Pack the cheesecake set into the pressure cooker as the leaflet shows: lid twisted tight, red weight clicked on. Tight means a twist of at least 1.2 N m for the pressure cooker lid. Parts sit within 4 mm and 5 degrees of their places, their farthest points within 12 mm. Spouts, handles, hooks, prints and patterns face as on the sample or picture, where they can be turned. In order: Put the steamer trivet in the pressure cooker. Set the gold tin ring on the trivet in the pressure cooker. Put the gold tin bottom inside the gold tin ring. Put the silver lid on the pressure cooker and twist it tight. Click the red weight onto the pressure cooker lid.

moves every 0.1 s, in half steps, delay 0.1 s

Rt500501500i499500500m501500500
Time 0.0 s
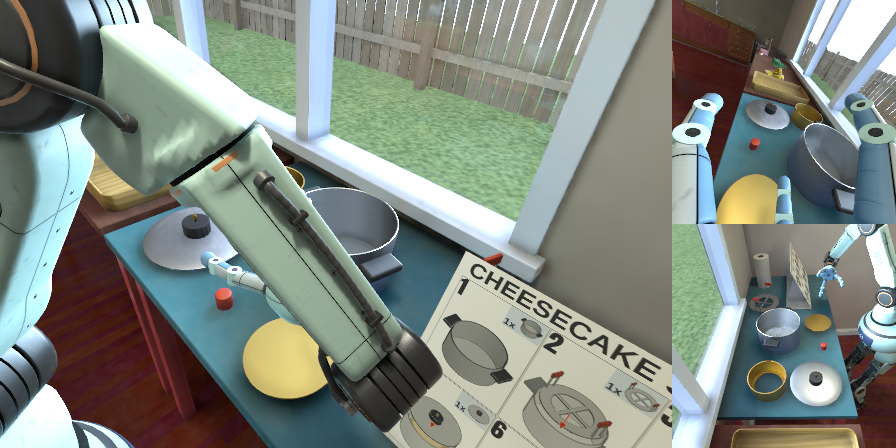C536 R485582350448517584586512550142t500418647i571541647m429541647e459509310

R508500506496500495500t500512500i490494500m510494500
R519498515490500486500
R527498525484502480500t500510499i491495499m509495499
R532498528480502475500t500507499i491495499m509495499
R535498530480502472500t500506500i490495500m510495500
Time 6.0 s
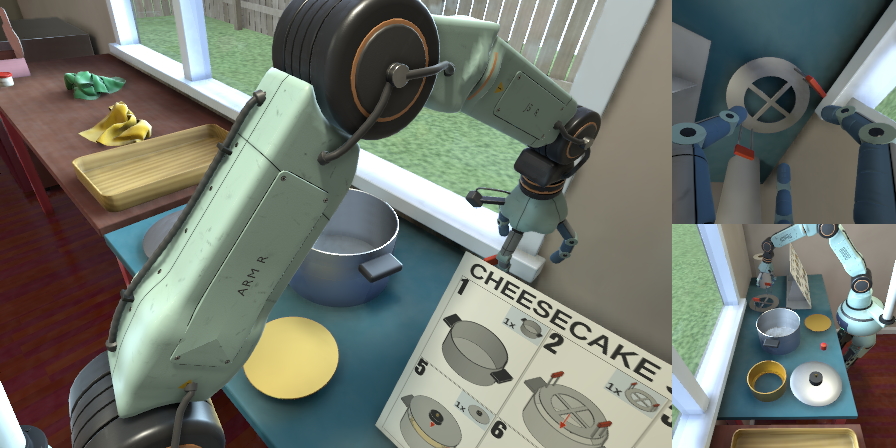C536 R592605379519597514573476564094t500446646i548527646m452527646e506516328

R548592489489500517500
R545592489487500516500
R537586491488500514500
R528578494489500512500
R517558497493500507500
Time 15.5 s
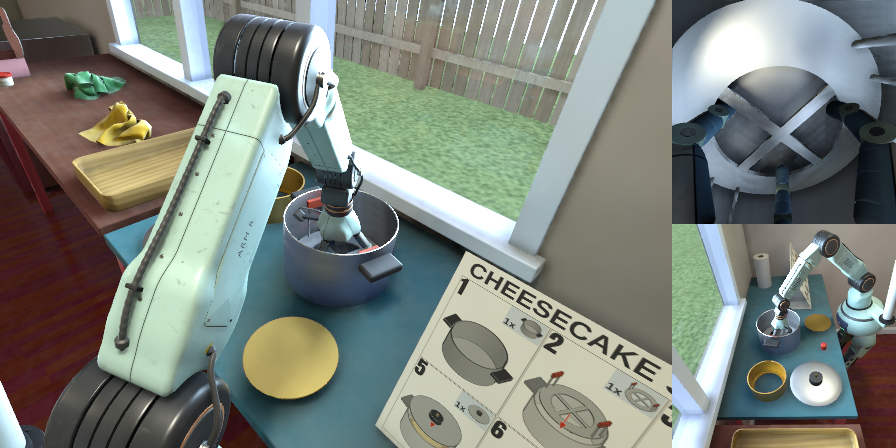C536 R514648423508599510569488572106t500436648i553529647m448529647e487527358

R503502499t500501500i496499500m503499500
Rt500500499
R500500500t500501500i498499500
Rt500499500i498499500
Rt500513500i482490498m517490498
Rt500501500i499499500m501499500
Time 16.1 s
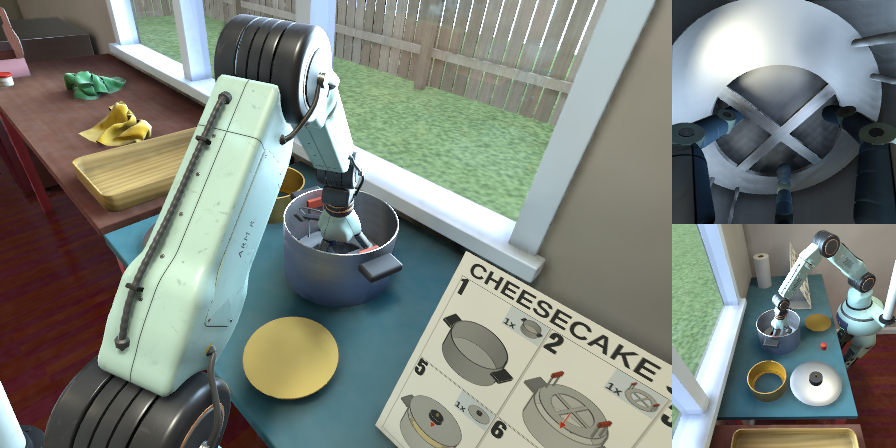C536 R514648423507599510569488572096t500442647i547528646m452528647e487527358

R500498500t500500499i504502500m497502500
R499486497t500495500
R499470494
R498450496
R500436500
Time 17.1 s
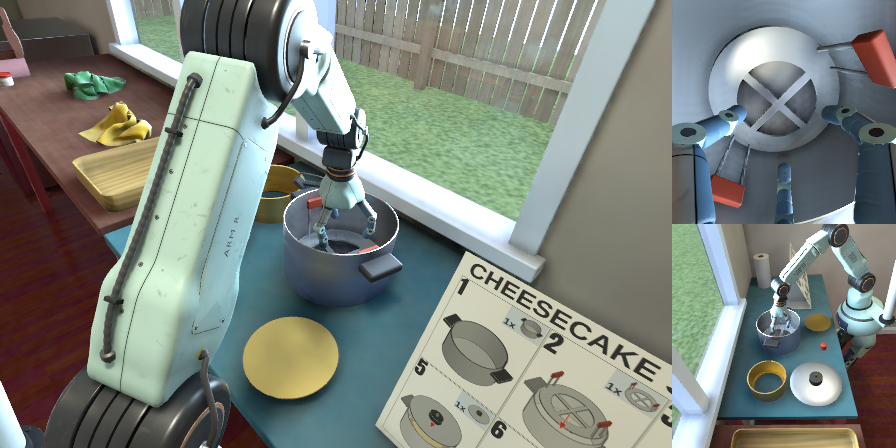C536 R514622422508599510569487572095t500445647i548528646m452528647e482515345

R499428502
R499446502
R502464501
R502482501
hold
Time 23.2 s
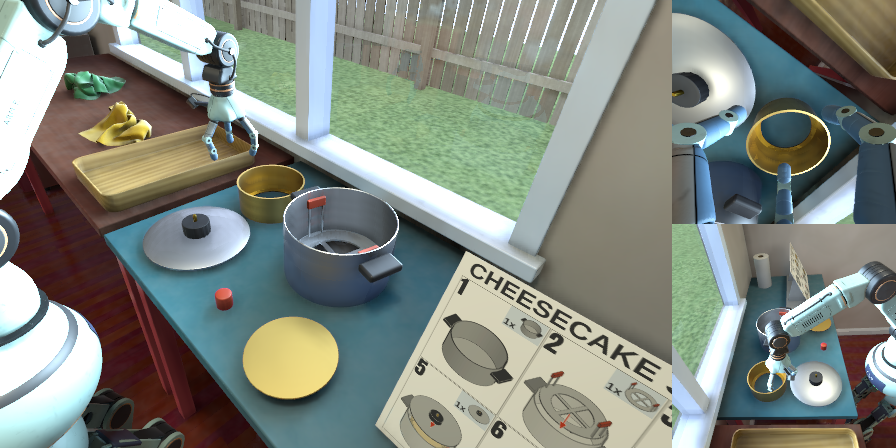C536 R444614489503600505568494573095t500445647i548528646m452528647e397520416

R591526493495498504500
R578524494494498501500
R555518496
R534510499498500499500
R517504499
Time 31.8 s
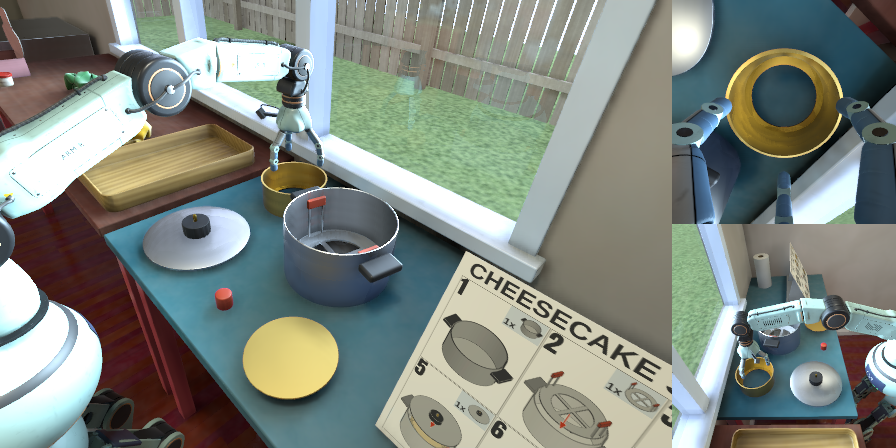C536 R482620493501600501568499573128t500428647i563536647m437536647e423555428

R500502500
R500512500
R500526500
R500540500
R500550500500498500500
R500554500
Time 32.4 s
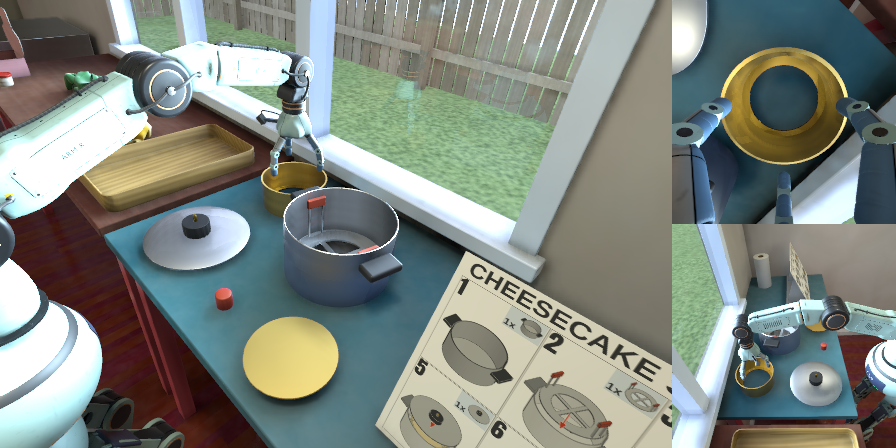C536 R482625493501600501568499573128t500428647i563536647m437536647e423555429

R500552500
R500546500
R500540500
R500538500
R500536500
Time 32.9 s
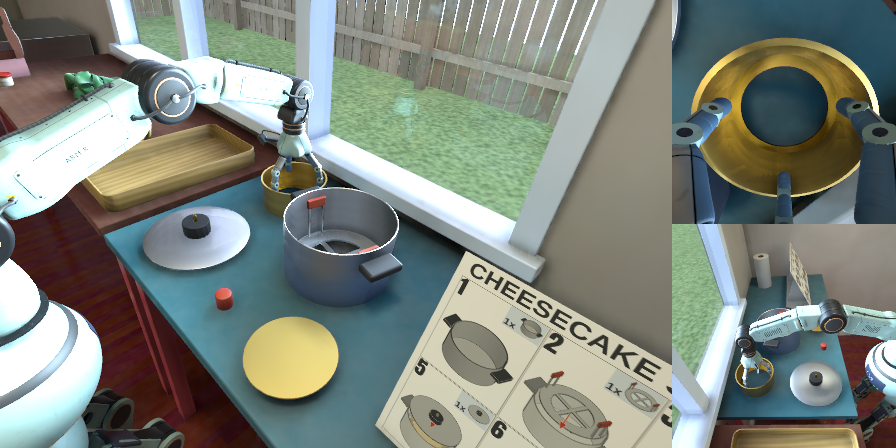C536 R482640493501600501567499574128t500428647i563536647m437536647e424560430

R500532500
R500526500
R500514500
hold
hold
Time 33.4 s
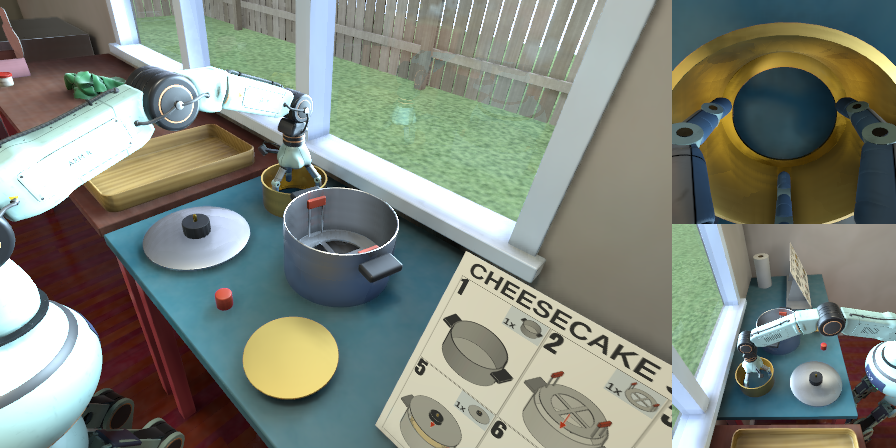C536 R482646493501600501567499574128t500428647i563536647m437536647e425562431

hold
Rt500491498i509506498m491505498
Rt500486496i514508495m487508496
Rt500487496i513508495m487507495
Rt500490496i512507495m488507495
Rt500489495i516509491m485510491
Rt500487494i520511488m481513488
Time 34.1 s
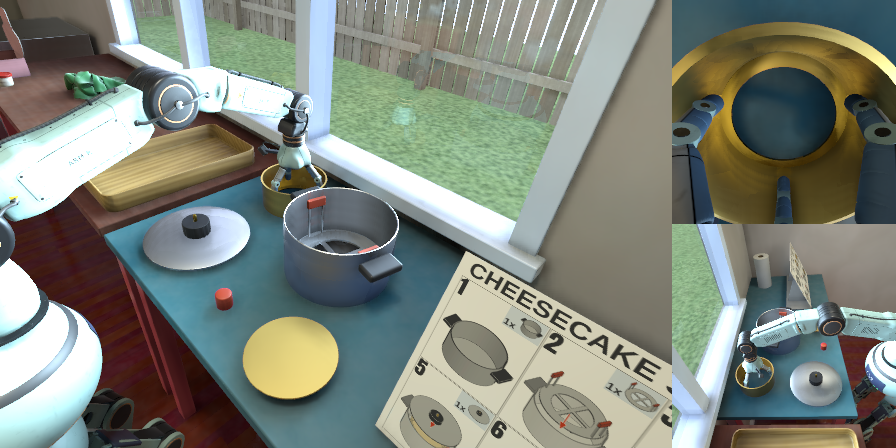C536 R482646493501600501567499574142t500420645i570540646m430540646e425562431

Rt500485492
Rt500483491i519512488m481514488
Rt500481490i519513488m482514488
R500500500497500501500t500480489m482515488
hold
hold
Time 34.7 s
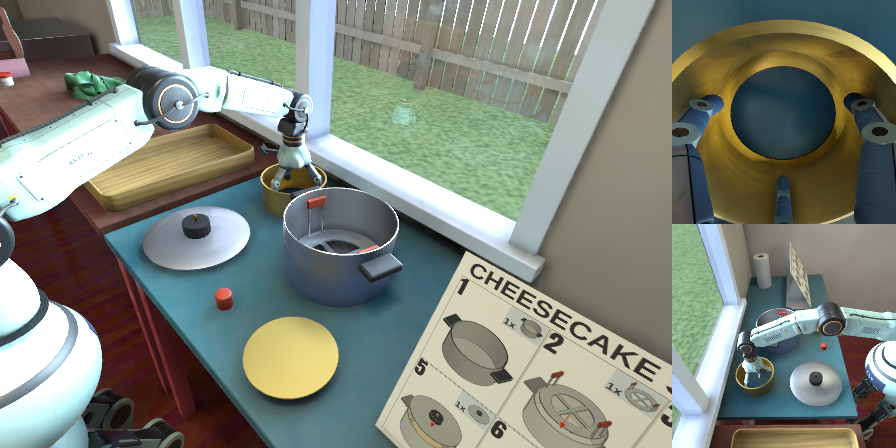C536 R482646493501600500567499574142t500420644i571539646m431538646e425562431

R498486499
R498468499
R499444497
R499426494
R497410486
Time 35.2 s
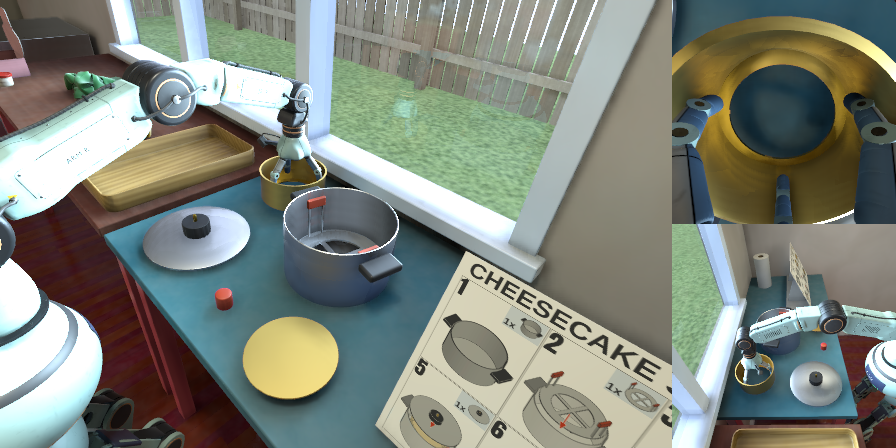C536 R482638493501600500567499574142t500420644i570539646m432538647e424559430

R494400477
R492396466
R491402456
R492408444
R493414435500500500500
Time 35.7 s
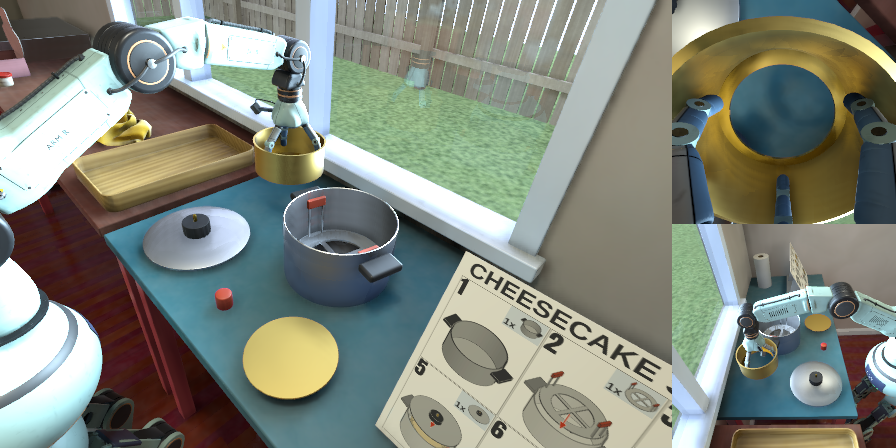C536 R480609482501600500567499574142t500420644i570539646m432538647e419538420

R497424426
R505436417
R515450409
R523462405
R533478404
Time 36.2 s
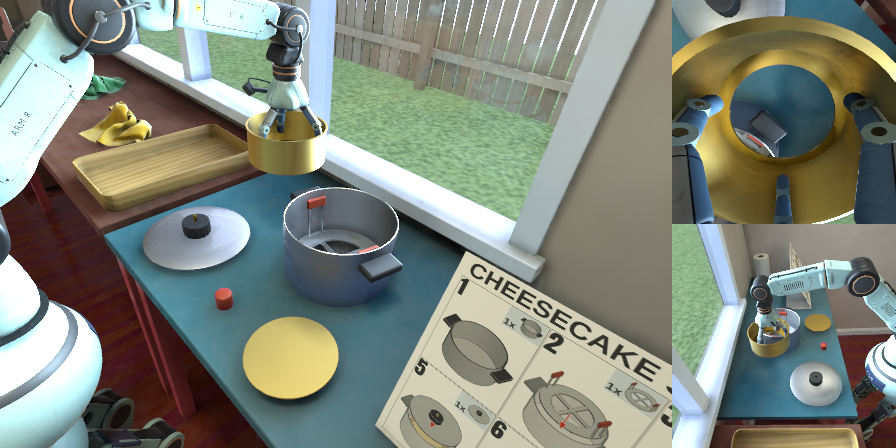C536 R482594459501600501567499574142t500420644i570539646m432538647e413522405

R544494405
R555508410
R563518417500500500500
R570528424
R572534432
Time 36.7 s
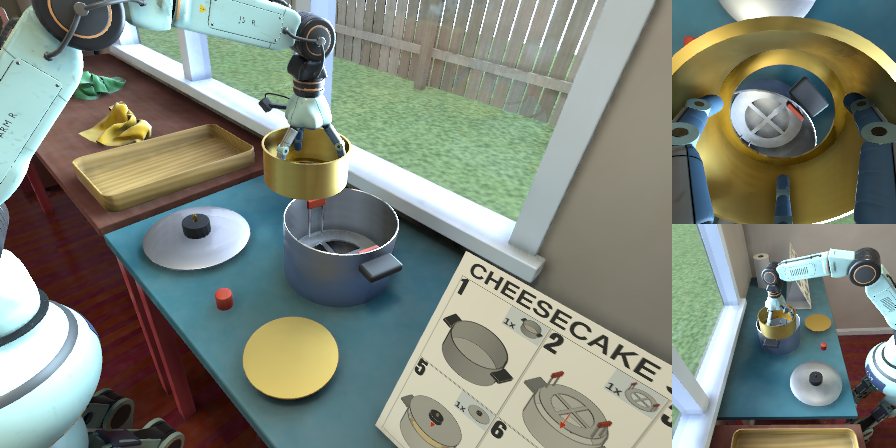C536 R497596435501600501567499574142t500420644i570539646m432538647e420521397

R570534441
R565532449
R549522458
R529512471
R513504484
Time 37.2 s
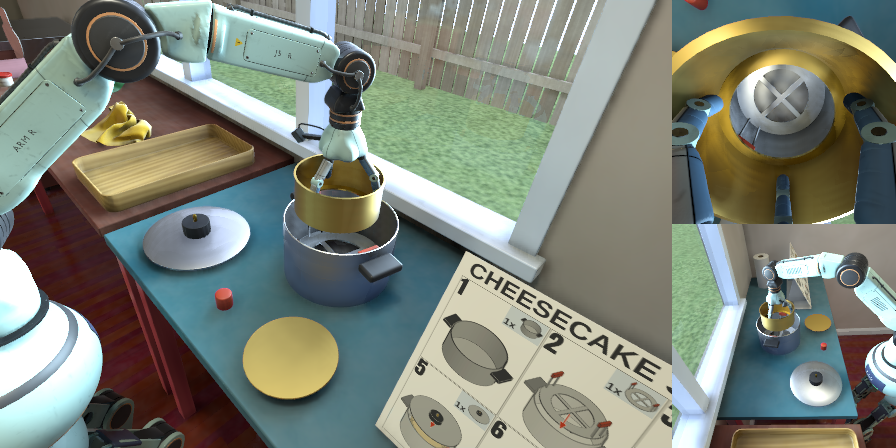C536 R512604422501600501567499574142t500420644i570539646m432538647e430529393

R507500493
hold
R500500500
hold
hold
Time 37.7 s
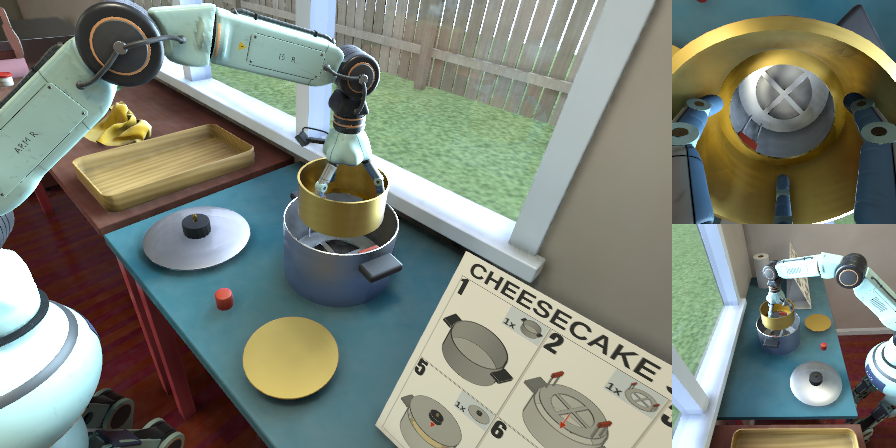C536 R513604421501600501567499574142t500420644i570539646m432538647e431530393

R502514501501500498500
R503534502502500497500
R503554502
R502566501
R500574500
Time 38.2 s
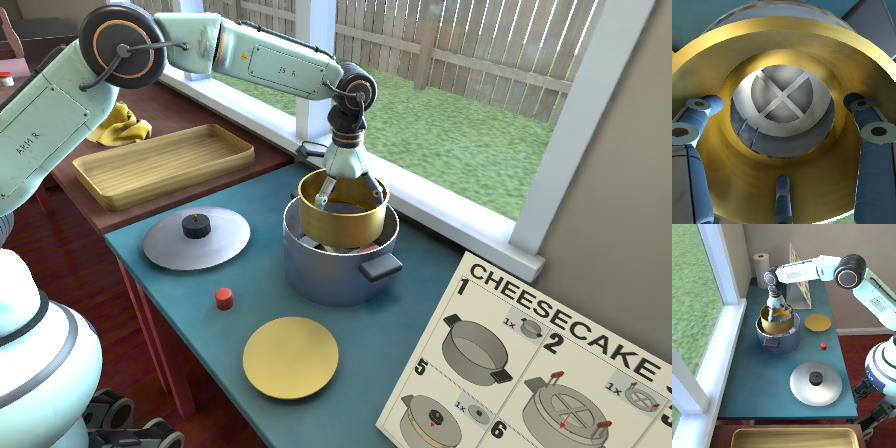C536 R513613422502600502567497574142t500420644i570539646m432538647e432531393

R498574499
R498572499
R500566500
R500552500
R500536500
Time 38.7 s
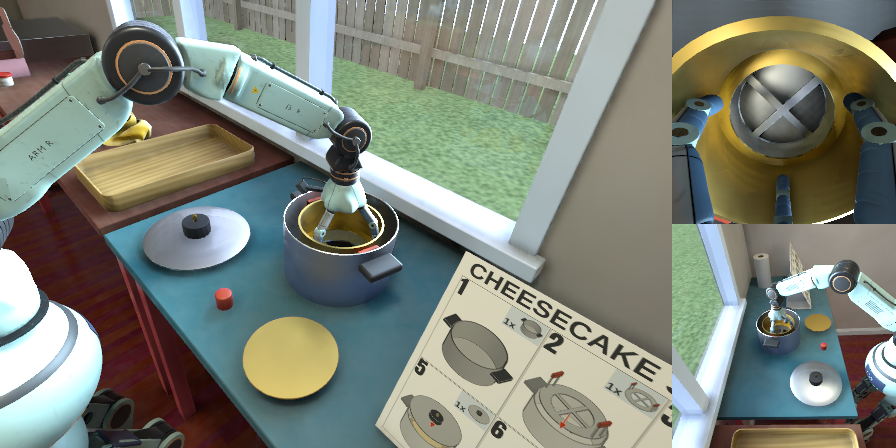C536 R514633422502600502567497574142t500420644i570539646m432538647e436537395

R498524499
R500518500
R499512502
R499506502
R498504499
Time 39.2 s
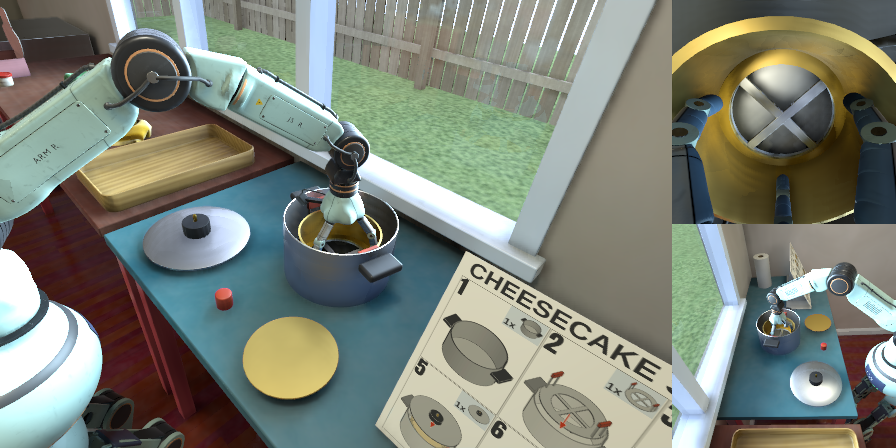C536 R514639422503600501567497574142t500420644i570539647m432537647e438539396

hold
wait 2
R500504500t500491499i508507496m492507496
Rt500516510i494500504m505500504
Rt500550513i467485510m529485510
Rt500584503i449474509m547473509
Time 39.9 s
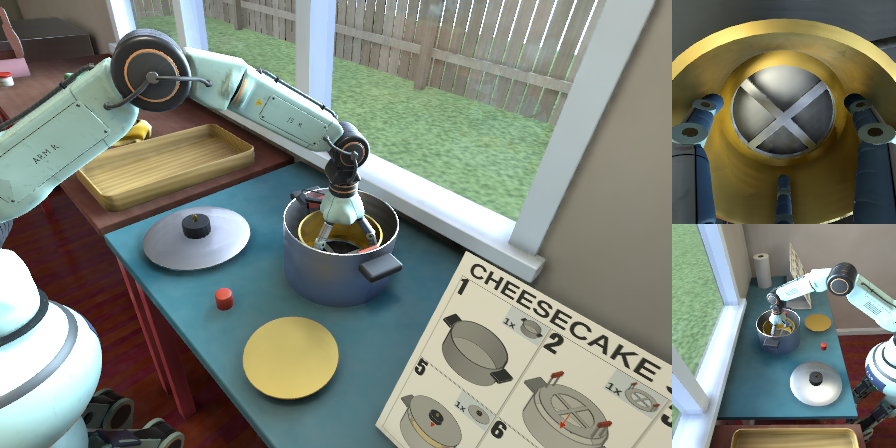C536 R513639422502600501567497574139t500425650i569540648m432539648e438539396

Rt500596478i451476505m547472505
Rt500566475m530482500
Rm513492499
Rt500507494i494497498m506497499
Rt500494504i489492490m511494491
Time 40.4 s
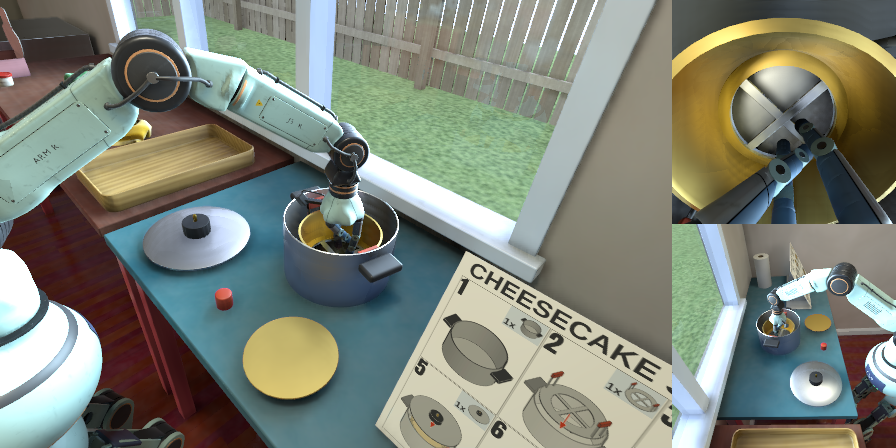C536 R514639422502600502567497574032t500530633i516514656m482510656e438539396

Rt500484510i496494476m506497476
Rt500476512i503498460m499501459
Rt500480508i509502466m493505465
Rt500480509
Rt500487506i502503487m499503487
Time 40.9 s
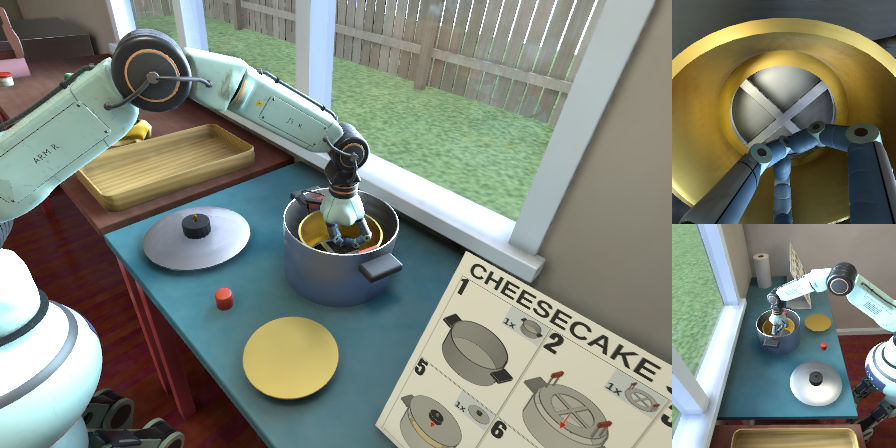C536 R514639422502600502567497574009t500506645i514508614m486508614e438539396

Rt500494502m498502494
Ri502501497m498501497
R502492501
R502476501498502499500
R502458501
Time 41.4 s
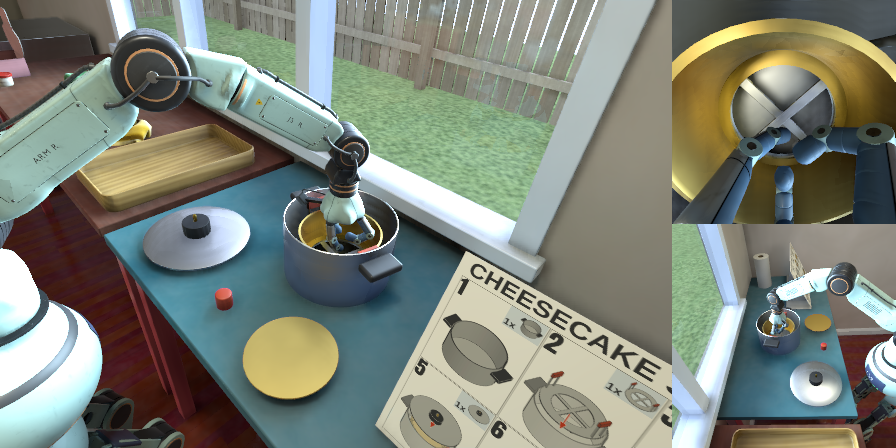C536 R514638422503600501567497574009t500500647i516509609m484509608e438539396

R499440502
R500426500
R500418500
R499418494502498497500
R494426487507498490500
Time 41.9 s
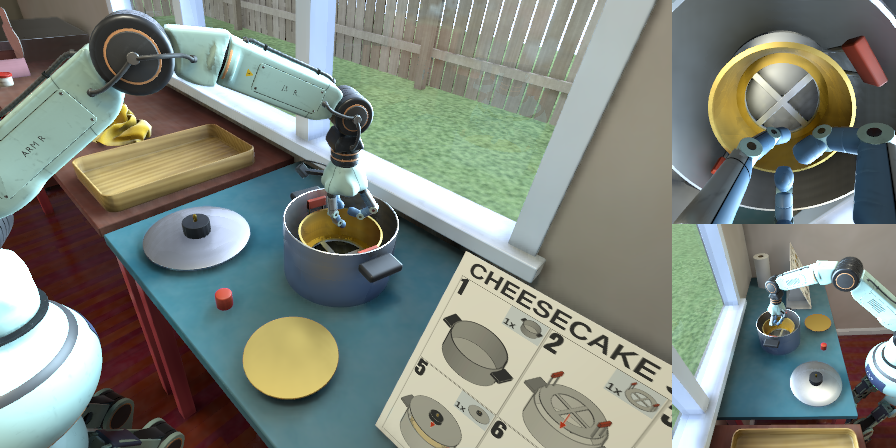C536 R514617422504600502567496574009t500500647i517509609m484509608e432531394

R486442467511498483500
R477460441516494477500
R468476421518492473500
R463486408518492473500
R462494402517492478500
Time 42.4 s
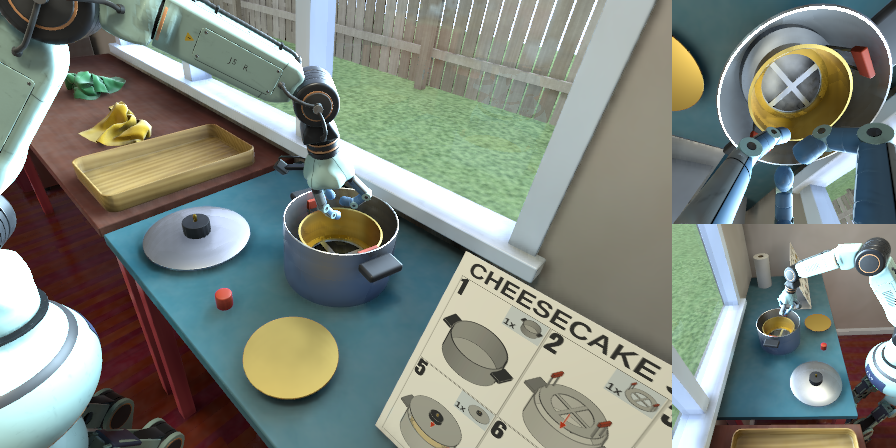C536 R507607406525595517560471575009t500500647i517509609m484509608e414512382

R460500401514492483500
R462504402511492488500
R463508404510492492500
R463514401511492495500
R463518401509490497500
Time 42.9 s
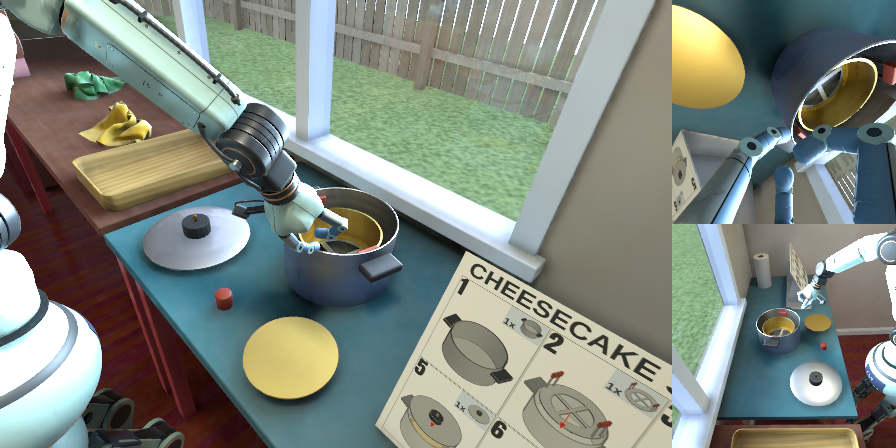C536 R497608379534589530550455574009t500500647i517509609m484509608e404506371

R463522401509490497500
R463528401511490498500
R463534403512490496500
R466544407512490496500
R468552411513492494500
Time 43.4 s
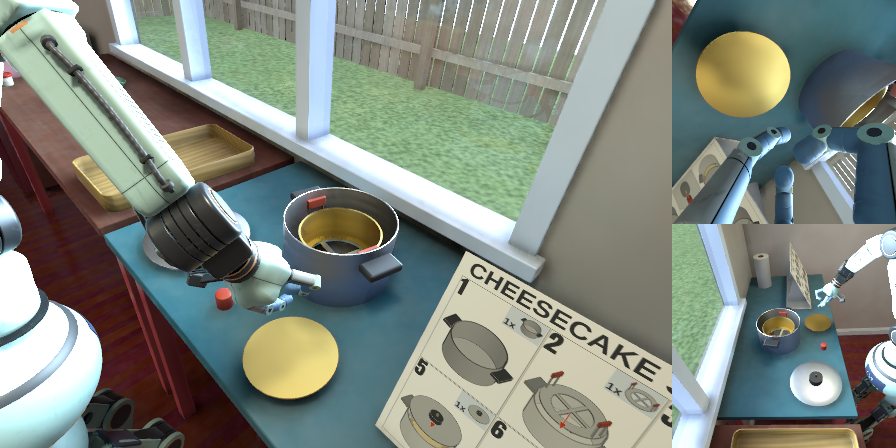C536 R487617353534583543541445573009t500500647i517509609m484509608e409508358

R469560417513492494500
R471570425513492494500
R473580432515492496500
R478584442517492497500
R484582456516492498500
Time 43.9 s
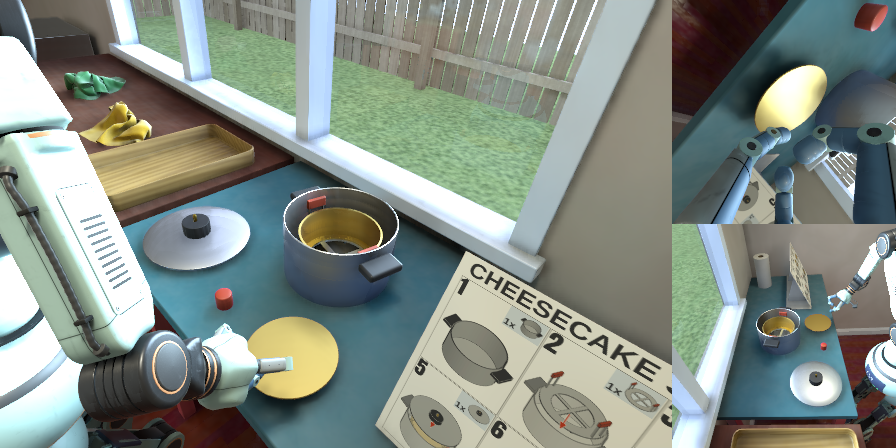C536 R480636333534574558533433567009t500500647i517509609m484509608e422521335

R489568469512494501500
R493548481509498501500
R497528491504500501500
hold
hold
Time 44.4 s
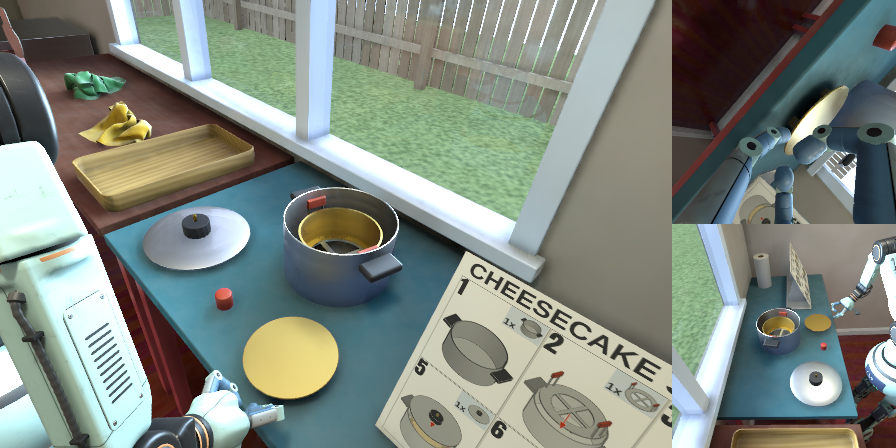C536 R478647328533570564531428562009t500500647i517509609m484509608e428531325

hold
hold
R490510508500510500500
R479520517501522498500
R478524529501528498500
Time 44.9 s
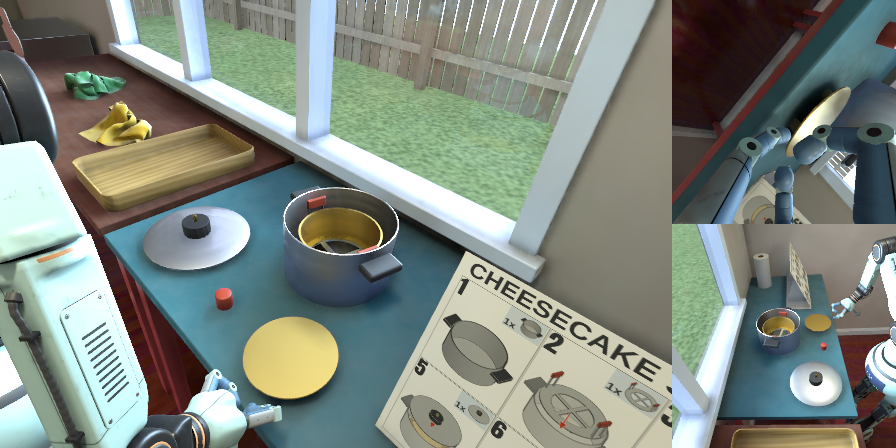C536 R476649330538569561535428560009t500500647i517509609m484509608e427530325

R484524535500528500500
R502516537500518500500
R519504537
R527500532
R524500528
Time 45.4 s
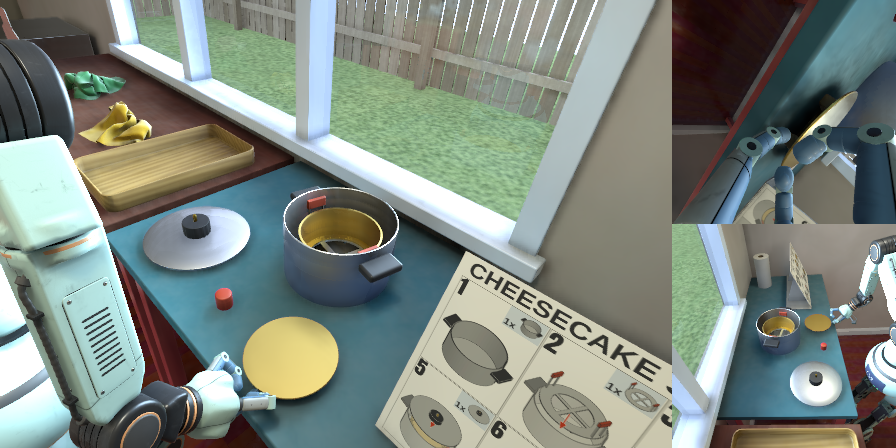C536 R478653340546569556543428554009t500500647i517509609m484509608e430529331

R519500525
R516500520
R508498510
R503498502
R500500500
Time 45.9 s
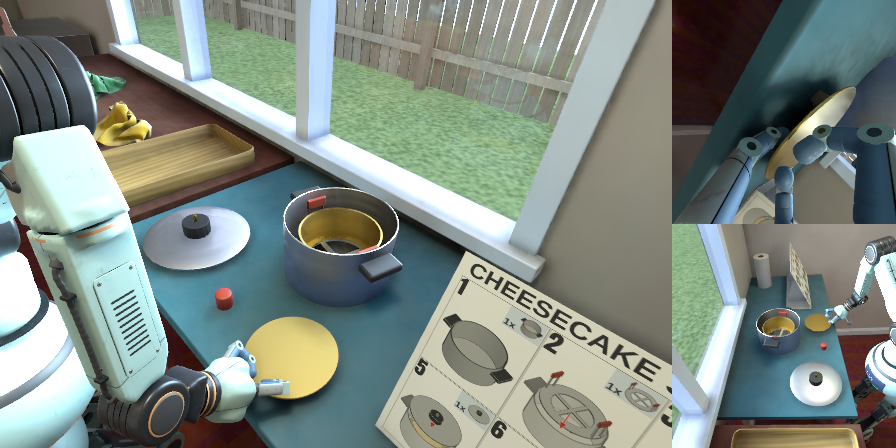C536 R481653344546569556543428554009t500500647i517509609m484509608e432529335

hold
Rt500512491
Rt500514489
Rt500512490
Rt500509492
Rt500508493
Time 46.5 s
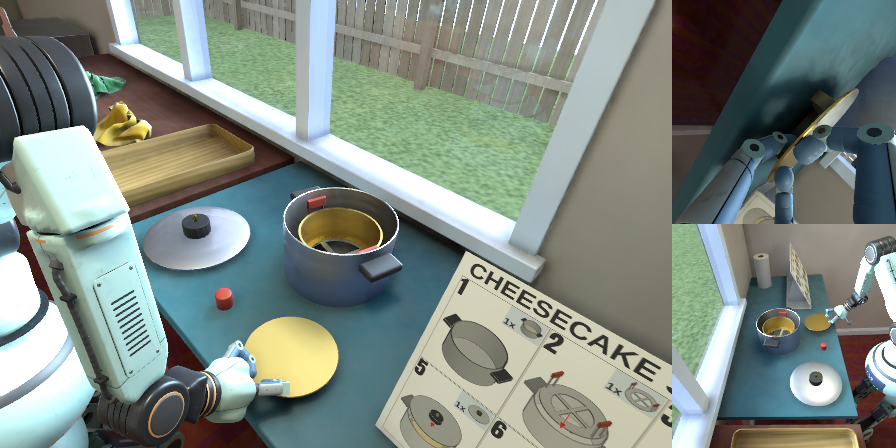C536 R481653344546569556543427554017t500511638i517510608m484509608e432529334

Rt500508492
hold
Rt500507492
Rt500507492
hold
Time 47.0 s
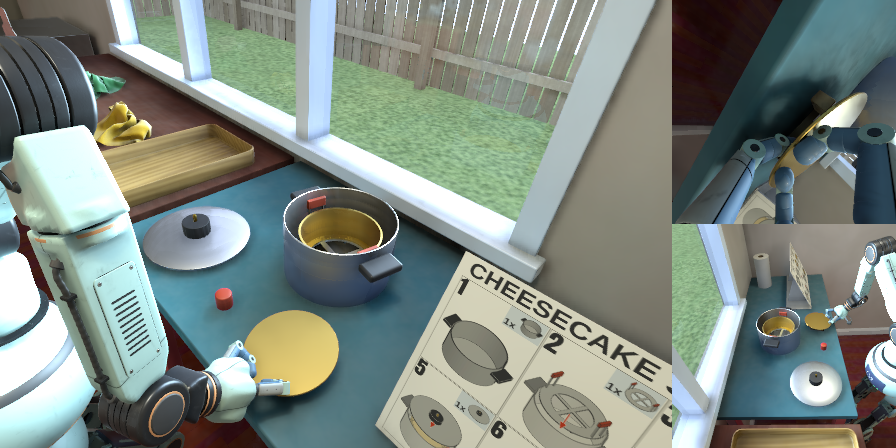C536 R481653344546569556543428554019t500514635i517510608m484510608e432529335

hold
R500484500
R500468500500500500500
R499450502497502505500
R501434503493506507500
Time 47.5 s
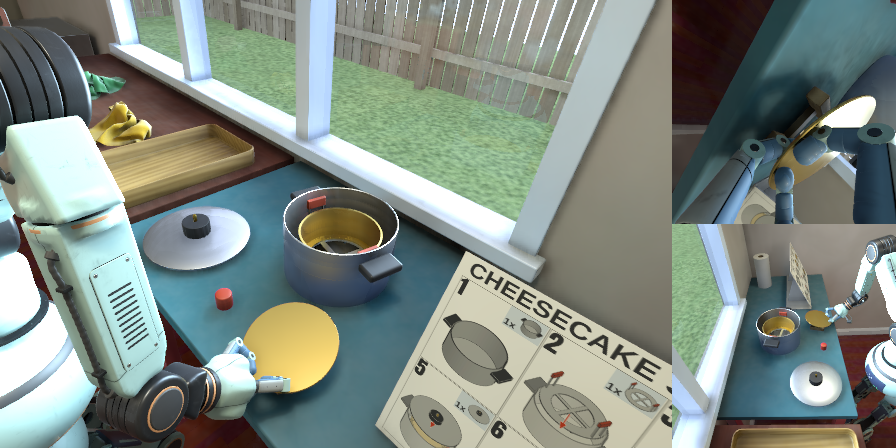C536 R481649344546569556543428554020t500515634i517510608m484510608e430527336

R503416509491508511500
R505404518488508514500
R508404527487508516500
R510410535488508514500
R512418544489508512500
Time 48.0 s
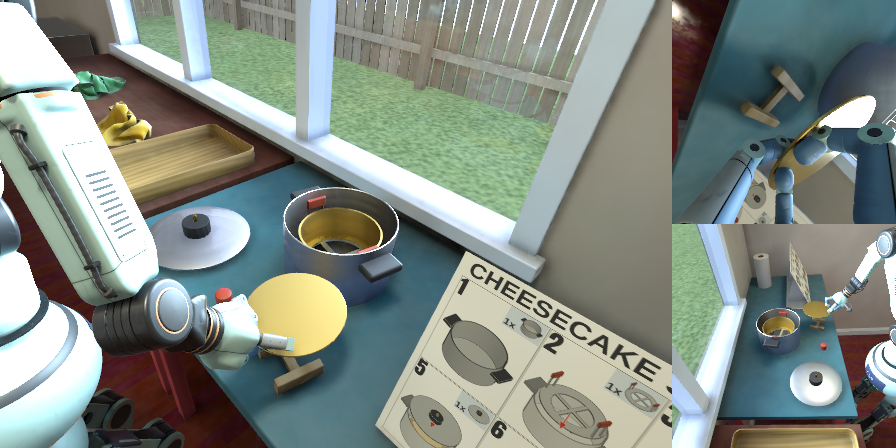C536 R482625348540580544556440558020t500515634i517510608m484510608e409508356

R514426550489508512500
R518436560488508514500
R519446568491508513500
R521458574491510513500
R521468577489510512500
